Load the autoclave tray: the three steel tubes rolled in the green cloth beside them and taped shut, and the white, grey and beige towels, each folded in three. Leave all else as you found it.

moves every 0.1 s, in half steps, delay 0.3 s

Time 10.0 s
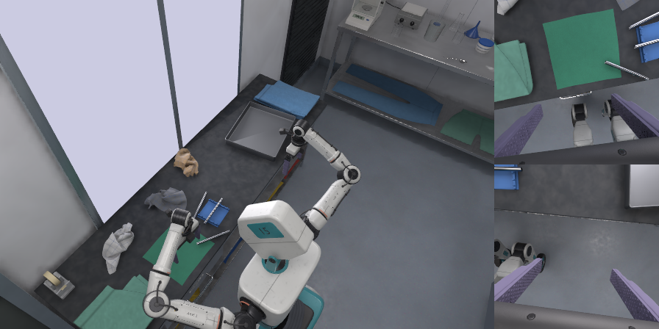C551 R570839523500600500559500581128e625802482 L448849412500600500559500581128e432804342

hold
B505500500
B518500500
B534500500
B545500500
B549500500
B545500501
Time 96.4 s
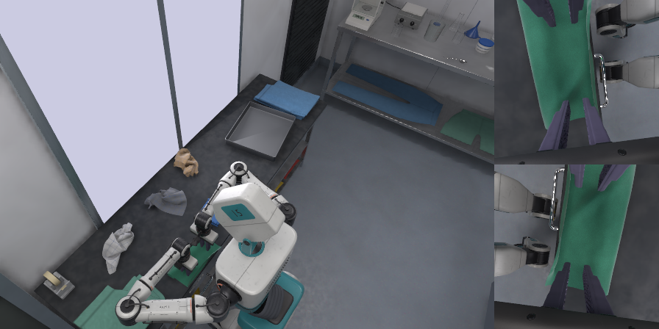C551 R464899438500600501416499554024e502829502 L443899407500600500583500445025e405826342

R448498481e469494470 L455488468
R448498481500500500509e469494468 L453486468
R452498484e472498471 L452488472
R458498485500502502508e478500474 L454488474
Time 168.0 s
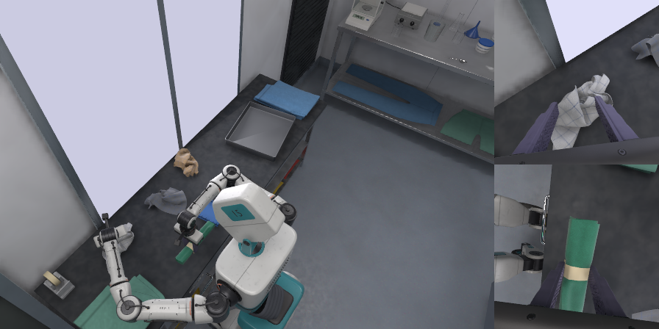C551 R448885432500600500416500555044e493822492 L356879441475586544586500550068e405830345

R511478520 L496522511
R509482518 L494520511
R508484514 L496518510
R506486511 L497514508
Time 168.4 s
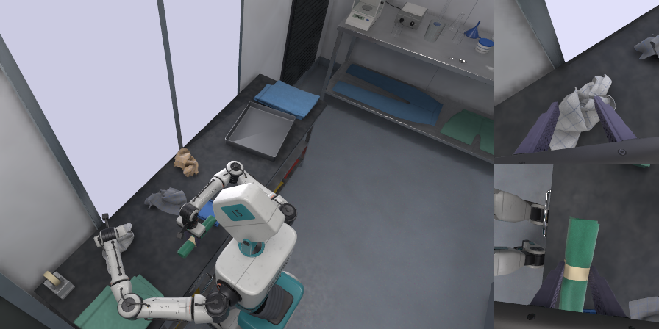C551 R450880437500600500416500555044e497819496 L354883443475587543586500550065e405832348

R505488509 L497510506
R503494505
R502498502 L500502500
hold
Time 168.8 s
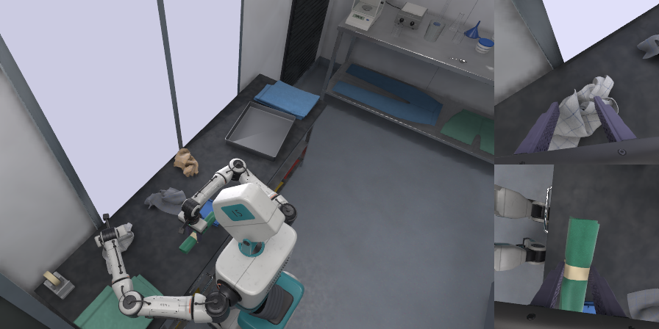C551 R452876440500600500416500555044e499818498 L353887445475587543586500550065e406834350

hold
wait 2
L498502502500500500505
L493506505500500500509
L491508507
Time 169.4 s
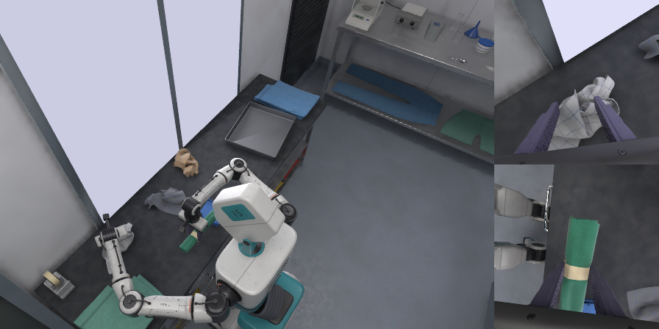C551 R453876441500600500416500555044e500818499 L353888446475586543586500550065e406834350

L491508507
L493510507
L494512509
L494516509
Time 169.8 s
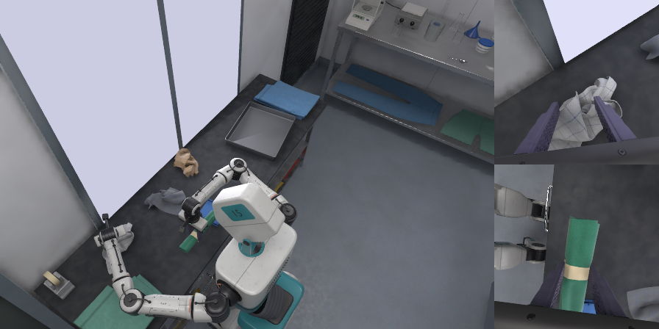C551 R452876441500600500416500555044e500818499 L351889447475587543586500550071e406835352

L494518509
L495518507
L497516508
L497514508
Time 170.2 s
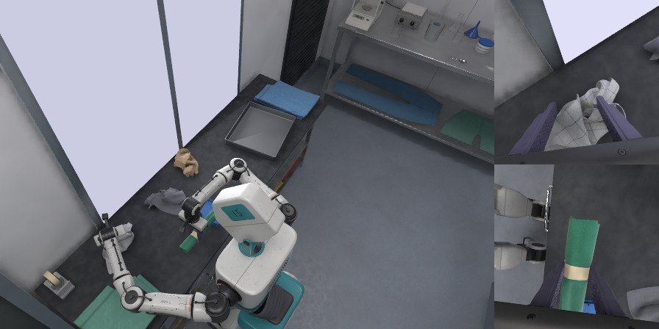C551 R452876441500600500416500555044e500818499 L350892448475587543586500550074e406836355

L497510506
hold
hold
hold
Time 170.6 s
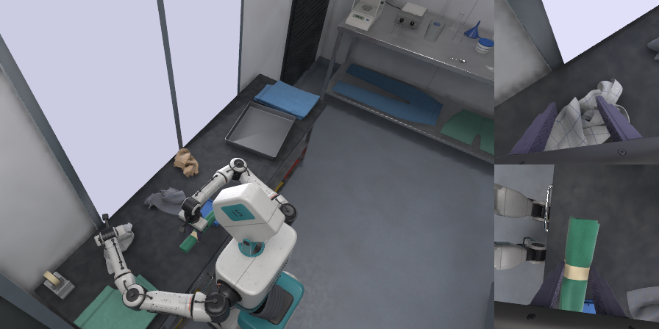C551 R452876441500600500416500555044e500818499 L349896450475587543586500550074e407838357

L500500500500500500485
hold
hold
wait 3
L500500500500500500485
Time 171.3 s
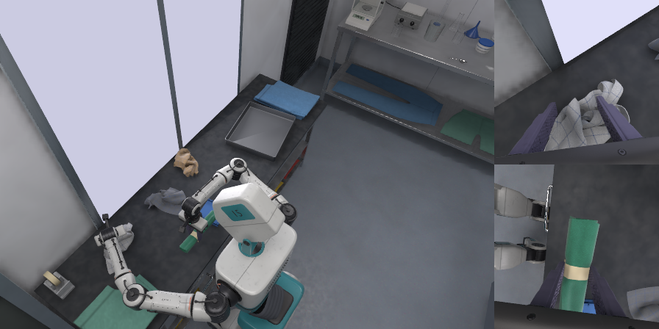C551 R452876441500600500416500555044e500818499 L349896450475586543586500550069e407838358

hold
hold
hold
L500500500500500500485
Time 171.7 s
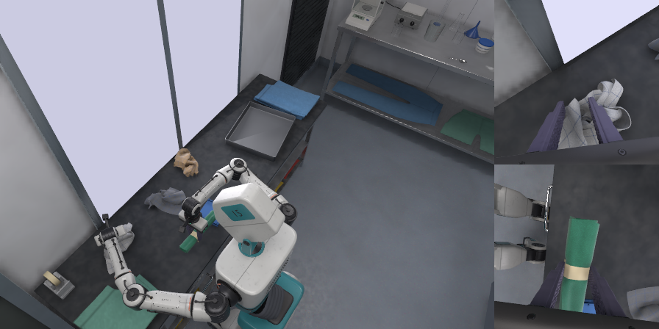C551 R452876441500600500416500555044e500818499 L349896450475586543586500550044e407838358

hold
hold
hold
L500500500500500500486
hold
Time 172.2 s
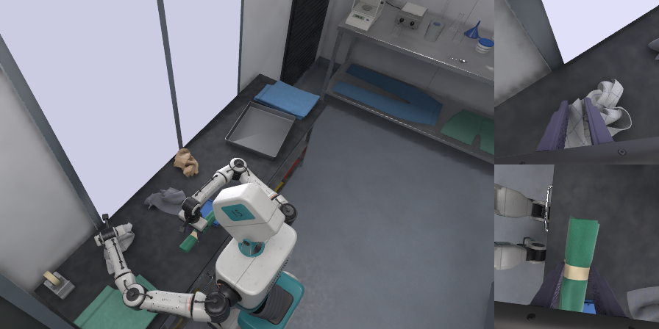C551 R452876441500600500416500555044e500818499 L349896450475586543586500550029e407838358

hold
hold
hold
hold
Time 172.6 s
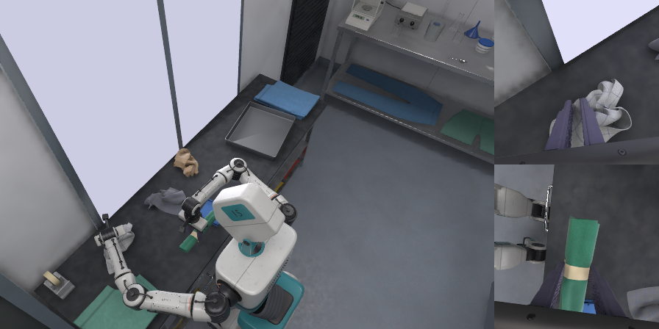C551 R452876441500600500416500555044e500818499 L349896450475586543586500550015e407838358

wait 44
L500500500500500500492
L500500500500500500492
L502500500500500500492
hold
hold
L498500500500500500495
hold
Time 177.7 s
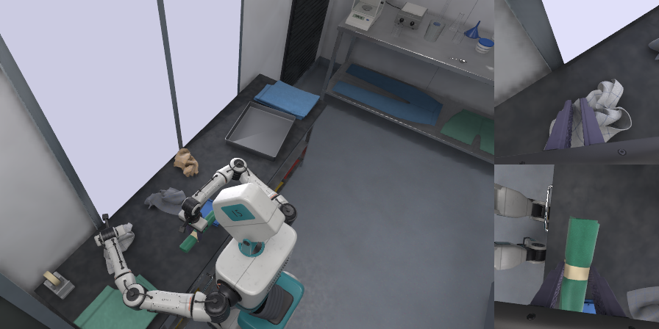C551 R452876441500600500416500555044e500818499 L349896450475586543586500550015e407838358

hold
hold
hold
hold
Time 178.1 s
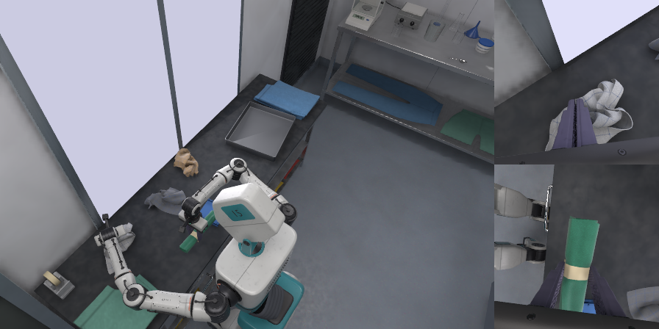C551 R452876441500600500416500555044e500818499 L349896450475586543586500550003e407838358

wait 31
R508496514500504500504
R518492527500508500500
R524490539498512502500
R527490543500512502500
R530490548500514502500
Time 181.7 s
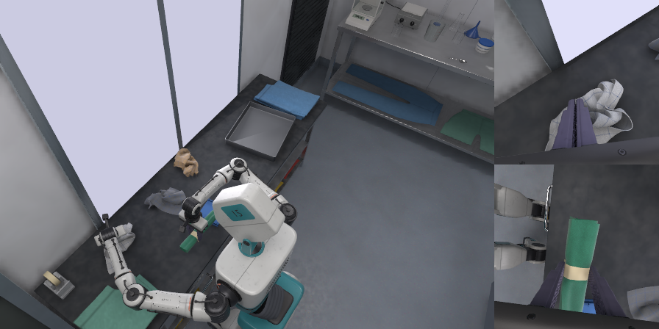C551 R453876442500600500417500556044e500818500 L349896450475586543586500550003e407838358

R534488552498516502500
R535488557498516500500
R537488559500516500500
R539488559500518502500
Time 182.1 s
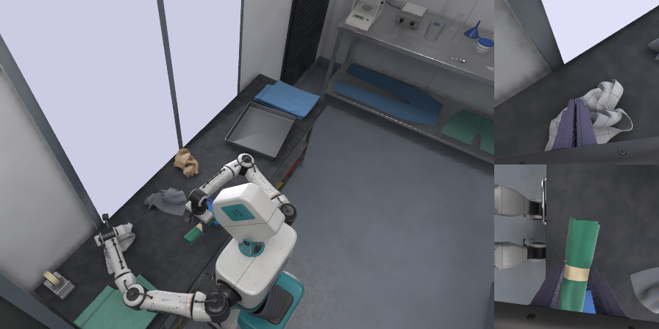C551 R459874451498600499423499563044e510818507 L349896450475586544586500550003e407838358

R540486562498518502500e574498529
R538488563498518502500e575500525
R536488561500518502500e570498518
R537488559500518500500
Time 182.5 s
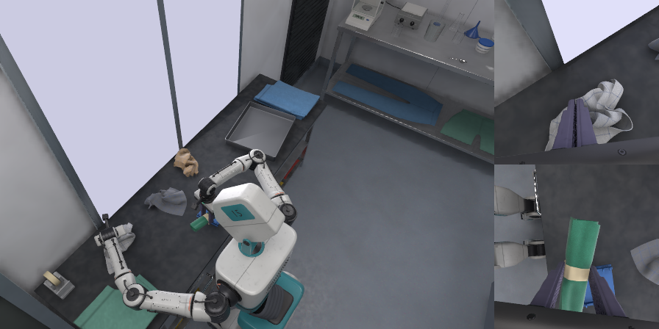C551 R466871464496600498431499573044e524819515 L349896450475586544586500550003e407838358

R535486557498516500500
R533488554498516502500
R530490548500514502500
R527490541500512500500
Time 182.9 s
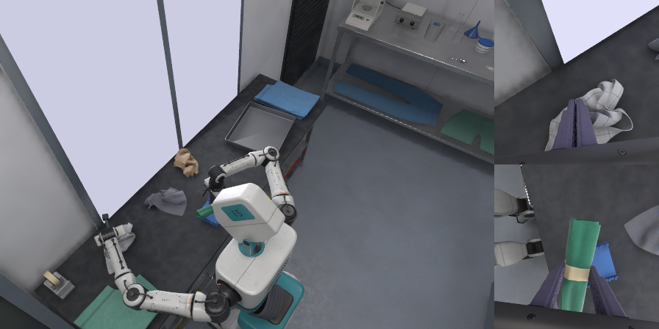C551 R474869478494600496442499581044e540819520 L349896450475586543586500550003e407838358

R522490536500512500500
R519492532500510500500
R514494523500506500500
R508498512
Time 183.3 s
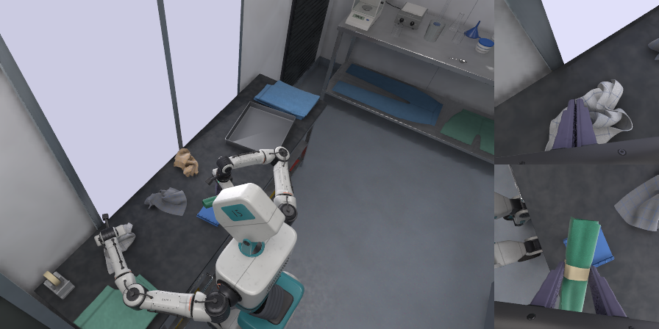C551 R481867489492600496451500587044e552821521 L349896450475586544586500550003e407838358

hold
hold
R500498500
hold
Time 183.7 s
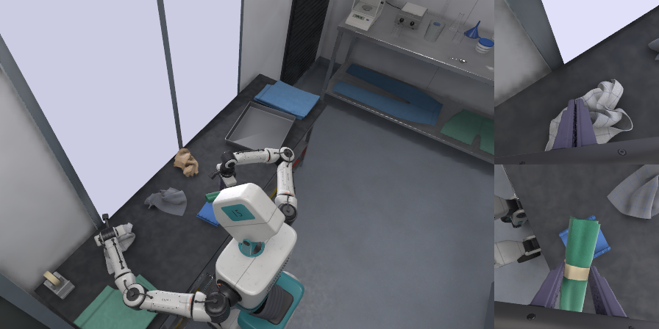C551 R484866494491600495455500590044e557821521 L349896450475586543586500550003e407838358

hold
L503488496
L505476493
L506468491502500500500e495480483
